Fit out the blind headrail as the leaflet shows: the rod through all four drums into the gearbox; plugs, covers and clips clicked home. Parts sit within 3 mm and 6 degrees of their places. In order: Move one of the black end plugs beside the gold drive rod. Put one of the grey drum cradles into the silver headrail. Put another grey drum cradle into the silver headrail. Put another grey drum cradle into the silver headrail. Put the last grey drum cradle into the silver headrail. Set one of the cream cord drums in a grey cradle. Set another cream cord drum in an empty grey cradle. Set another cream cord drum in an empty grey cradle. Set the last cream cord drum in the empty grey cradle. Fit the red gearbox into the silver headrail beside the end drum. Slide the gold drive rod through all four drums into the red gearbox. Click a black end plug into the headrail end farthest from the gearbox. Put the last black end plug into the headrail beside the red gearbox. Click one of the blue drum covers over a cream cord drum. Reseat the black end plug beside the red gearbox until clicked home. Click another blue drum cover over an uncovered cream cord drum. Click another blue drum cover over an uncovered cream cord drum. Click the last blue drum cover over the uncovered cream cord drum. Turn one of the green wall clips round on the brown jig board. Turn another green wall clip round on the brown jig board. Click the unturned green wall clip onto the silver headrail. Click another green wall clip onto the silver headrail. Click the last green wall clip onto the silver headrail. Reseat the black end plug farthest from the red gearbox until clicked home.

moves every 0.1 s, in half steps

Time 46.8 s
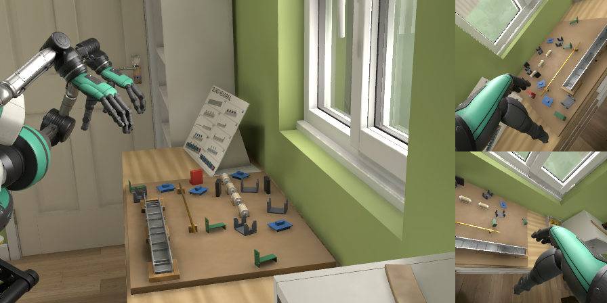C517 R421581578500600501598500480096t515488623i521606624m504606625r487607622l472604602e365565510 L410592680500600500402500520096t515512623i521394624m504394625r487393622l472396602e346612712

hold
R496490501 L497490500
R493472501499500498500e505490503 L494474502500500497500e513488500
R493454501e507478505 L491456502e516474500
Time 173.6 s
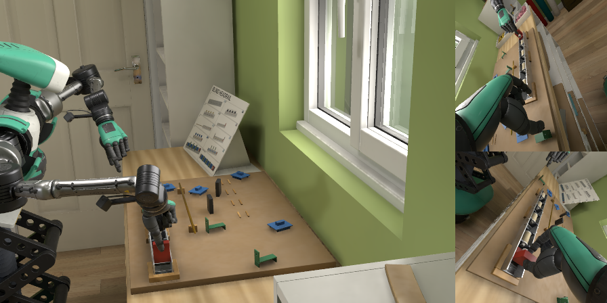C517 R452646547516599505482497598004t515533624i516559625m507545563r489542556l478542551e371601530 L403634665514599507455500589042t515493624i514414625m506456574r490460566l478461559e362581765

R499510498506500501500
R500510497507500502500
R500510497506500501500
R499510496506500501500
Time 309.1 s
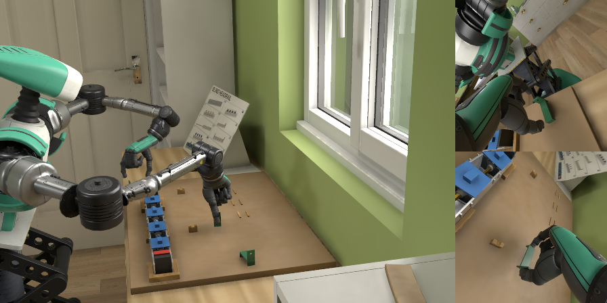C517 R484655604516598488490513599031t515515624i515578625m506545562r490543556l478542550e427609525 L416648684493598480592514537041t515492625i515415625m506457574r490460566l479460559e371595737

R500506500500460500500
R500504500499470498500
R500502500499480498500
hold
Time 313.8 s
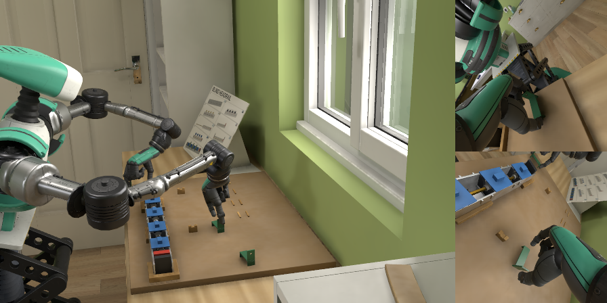C517 R484653604517598494466512593041t515508625i515585626m506544569r490541561l478540554e429611529 L417659683493598481592514536031t515486624i515424625m506457571r490460563l479460557e373599736

R499450498501502502500t500501500 Li502521496m500500497l501499498
R498450497503506500500t500501500m500500503r500499503l501500504 Lm500500497r500500497l500500498
R487444487503512500500r500500502l500500502
R477438475506518501500r500500501e478478459 L499496498m500500497r500499497l500500498
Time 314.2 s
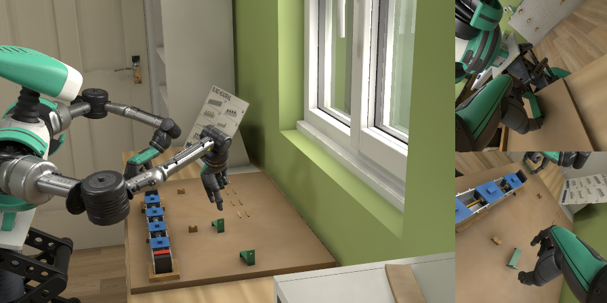C517 R483642603516598494470511595041t515509625i515585626m506544574r490540565l479539559e428607527 L417659683492598480592514536031t515486624i514423625m506457568r490460560l479460554e373599736

R460448455508530501500e458480431 L499486498
R446466441511536501500 L499476498m500500497r500499498l500499498
R443486441511536501500 L503462498502490499500
R451496447508532501500 L509450495502478499500m500499498r500499498l500499498e490480503
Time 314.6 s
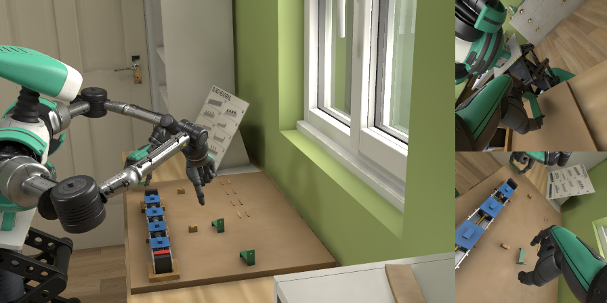C517 R473635593515599497493504600041t515509625i515585626m506544574r490540566l479539559e416605510 L417654683493598481591514538031t515486624i514423625m506457564r490459558l478459552e372597737

R462500461507524502500 L519446488501464502500
R473500473506516501500 L527448479501452502500
R486500486503508500500 L534456468503442500500m500499499r499498499
L536466462503436500500
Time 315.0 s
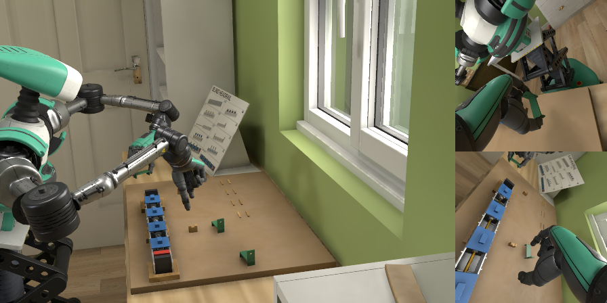C517 R467635587515599499507500600041t515509625i515585626m506544574r490540566l479539559e407604502 L422643679499598481574513566031t515486624i514423625m506456563r490458556l478459551e369594738

L536476459503434500500e484492505
L535484457501432502500e479490506
L534492456501432502500e479492506
L531496455501432502500
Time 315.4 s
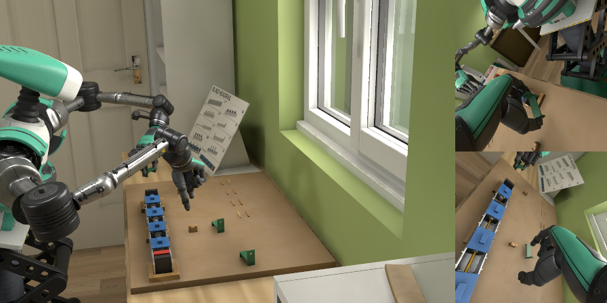C517 R467635587515599499507500600041t515509625i515585626m506544574r490540566l479539559e407604502 L430640670506599485534512593031t515486624i514423625m506455563r490457556l478459551e366592739

L528498455501432502500
L527498453501432502500
L524500453501434502500e493482501
L518500452501434502500
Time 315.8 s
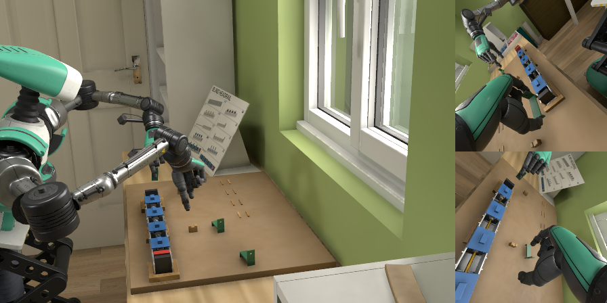C517 R467635587515599499507500600041t515509625i515585626m506544574r490540566l479539559e407604502 L436640660510599491486510598031t515486624i514423625m506455563r490457556l478459551e364590739

L516500452501432502500
L513498449501432502500
L509498450501436502500
L507500451500440503500
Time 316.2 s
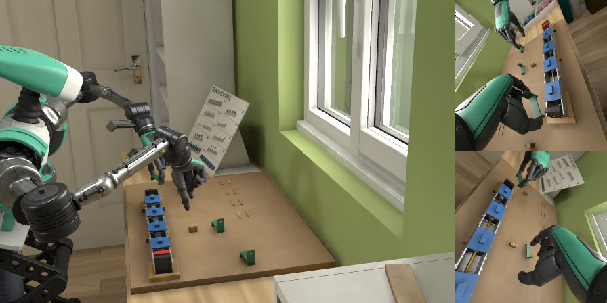C517 R467635587515599499507500600041t515509625i515585626m506544574r490540566l479539559e407604502 L439640651510599497441508580031t515486624i514423625m506455563r490457556l478459551e367583736

L504502451500438503500e548462467
L503502449500434503500t500479496
L502498448500432503500
L500498449500432503500
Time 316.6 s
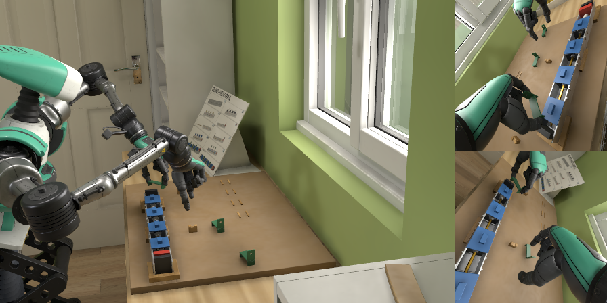C517 R467635587515599499507500600041t515509625i515585626m506544574r490540566l479539559e407604502 L440640640508600501411507545031t514486624i514423625m506455563r490457556l478459551e379574727

L500500449500432500500e578458415
L498502448500434500500e576460402
L497508454498442501500e564472406
L494518464498450501500
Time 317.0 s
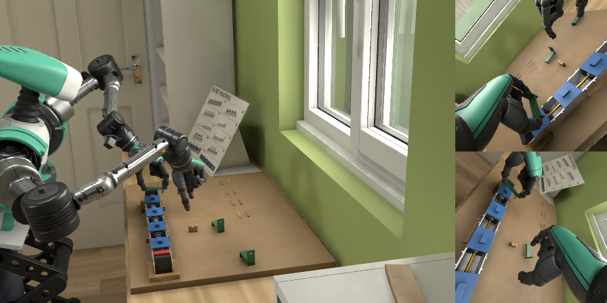C517 R467635587515599499507500600041t515509625i515585626m506544574r490540566l479539559e407604502 L439640630507600503400507500031t514486624i514423625m506455563r490457556l478459551e394567709

L496526475498464501500
L496530485501478502500
L496524495501488502500
hold
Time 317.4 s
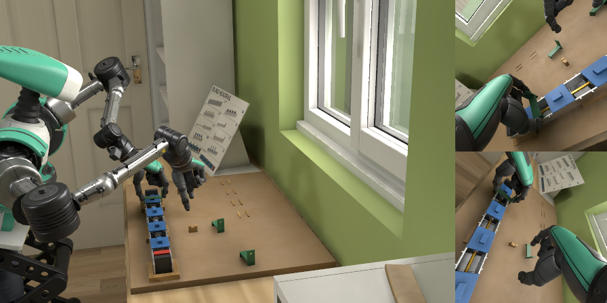C517 R467635587515599499507500600041t515509625i515585626m506544574r490540566l479539559e407604502 L438646626505600504402506481031t514486624i514423625m506455563r490457556l478459551e400568699

hold
hold
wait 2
L502500499503500500500
L504504499504498502500
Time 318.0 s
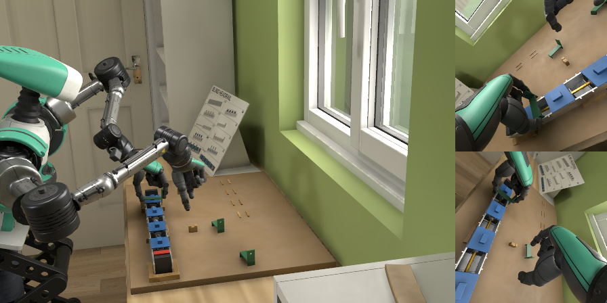C517 R467635587515599499507500600041t515509625i515585626m506544574r490540566l479539559e407604502 L438646626505600505402506481031t514486624i514423625m506455563r490457556l478459551e400568699

L503508498504498502500
L502510499
L498508501
L497506502
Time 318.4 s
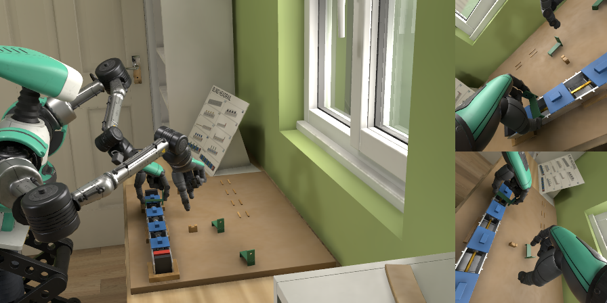C517 R467635587515599499507500600041t515509625i515585626m506544574r490540566l479539559e407604502 L439648626504600507402505480031t514486624i514423625m506455563r490457556l478459551e402569697

hold
L497502500
L497504500
L497506500
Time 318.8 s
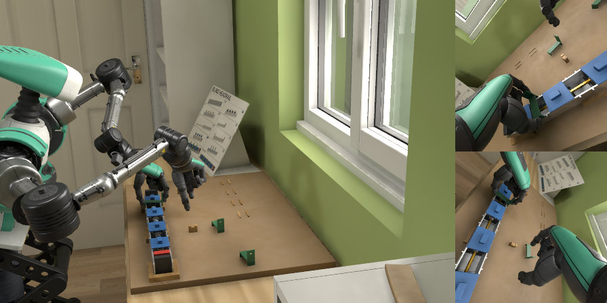C517 R467635587515599499507500600041t515509625i515585626m506544574r490540566l479539559e407604502 L438649626504600506402505480031t514486624i514423625m506455563r490457556l478459551e402569697

L499508498503500498500t502479497
L499508496510500497500
L499510496516500495500
L498510494519502492500e511488453
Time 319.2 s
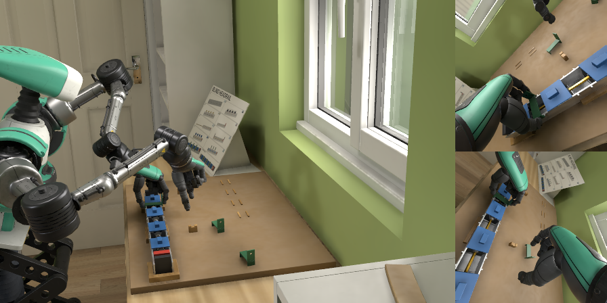C517 R467635587515599499507500600041t515509625i515585626m506544574r490540566l479539559e407604502 L438651626506599513402509480032t514486624i515424625m506455563r490457556l478459551e404569693

L499508496515502493500
L499504498508500497500
hold
hold
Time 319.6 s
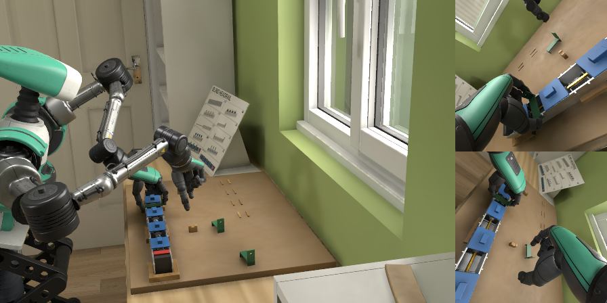C517 R467635587515599499507500600041t515509625i515585626m506544574r490540566l479539559e407604502 L438652626510598520403514482032t514486624i514424625m506455563r490457556l478459551e405568688

hold
hold
L498510501
L498518501
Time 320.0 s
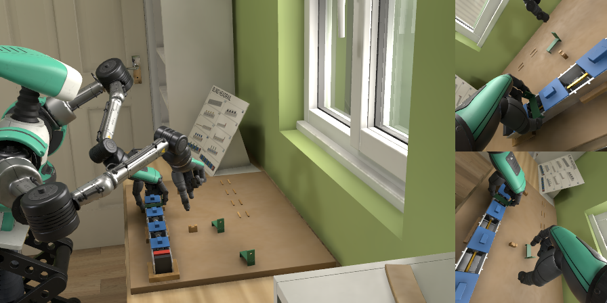C517 R467635587515599499507500600041t515509625i515585626m506544574r490540566l479539559e407604502 L438652626510598520403514482032t513486624i514424625m506455563r490457556l478459551e405568688

L498524501
L498526501
L500524500
L498522501
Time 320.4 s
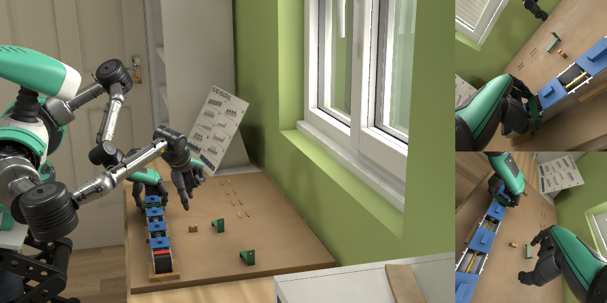C517 R467634587515599499507500600041t515509625i515585626m506544574r490540566l479539559e407604502 L438653626511597520403515481031t512486624i514424625m506455563r490457556l478459551e405569687

L500512503
L500500503
L500494503
L500492500
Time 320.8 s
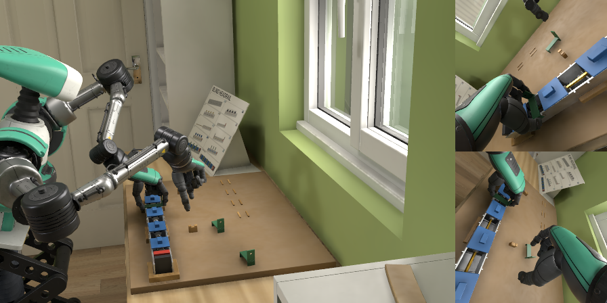C517 R467635587515599499507500600041t515509625i515585626m506544574r490540566l479539559e407604502 L438652626509598520403513481032t513486624i514424625m506455563r490457556l478459551e405569688

L500492500
hold
hold
hold
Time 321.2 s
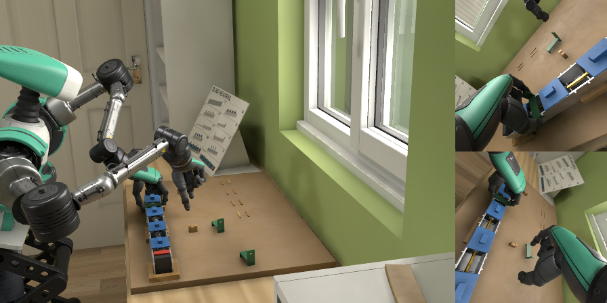C517 R467635587515599499507500600041t515509625i515585626m506544574r490540566l479539559e407604502 L438652626510598520403513482032t514487624i515424625m506455563r490457556l478459551e405568688

hold
L499500498t500489499i501510499
L499504498t500499500i500500501
Lt500501500i500499500
Lt500501500i500499500
Lt500502500i500499499
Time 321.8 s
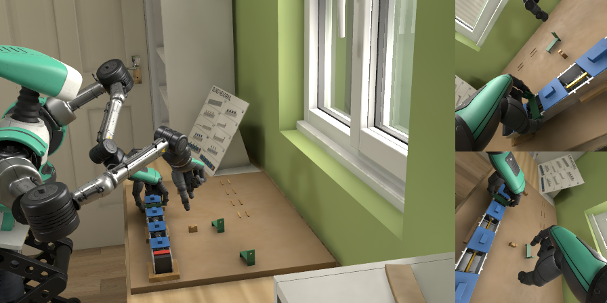C517 R467635587515599499507500600041t515509625i515585626m506544574r490540566l479539559e407604502 L438652626510598520403513482035t513489624i514422626m506455563r490457556l478459551e405569688

L498498501t500503500i500498500
L498482501t501506500i500492500m500501504r500502504l500500502e491486502
L500462500t501503500i500493500m500502507r500501504l500501503
L500448500t502501500m500501508r500502507l501502506
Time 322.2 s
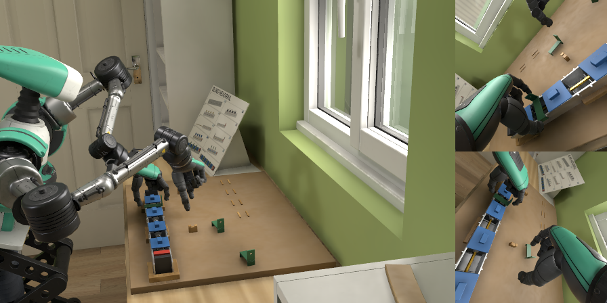C517 R467635587515599499507500600041t515509625i515585626m506544574r490540566l479539559e407604502 L438647626510598520403513482042t514493625i514415626m506457568r490458559l478459553e403566689

L501446502500502500500t501499500m500500506r500500504
L508454504500510500500i501500500m500500505r500500503l500500503
L517464509500522500500t500499500m500500503r500500502l500500502
L531480516500536500500r500500502e474498554
